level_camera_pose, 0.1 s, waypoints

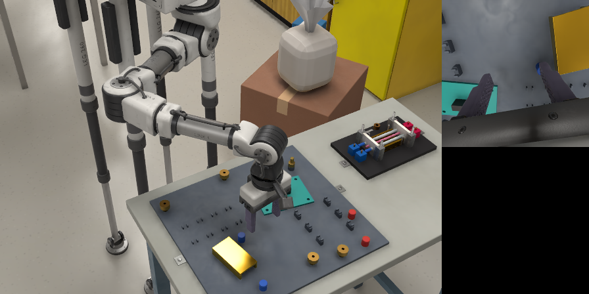R 93 968 845, 0 100 0, -79 0 -62, 66. Base. Camera 1038, 0 66 75, 100 0 0
R523742461500600500421500438066 B500500500

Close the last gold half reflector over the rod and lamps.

R509744448500600500424500436066
